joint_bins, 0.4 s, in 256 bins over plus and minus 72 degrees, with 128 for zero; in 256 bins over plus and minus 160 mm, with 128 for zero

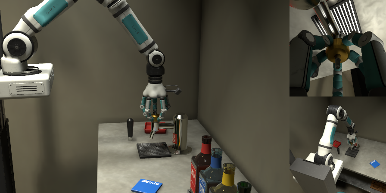R joints 4 40 104 0 36 169, 589 -33 161, 0 0 -100, -99 -12 0, 37, tips 0 -27 147, 25 -8 147, 16 21 146, -16 21 146, -25 -8 146. Torso joints 786. Camera 264 -1392 623, 19 95 -26, 98 -20 0

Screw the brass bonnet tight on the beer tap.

128 128 128 128 128 118 64 128 125 128 132 127 129 130 131 129 126 130 129 125 126 129 128
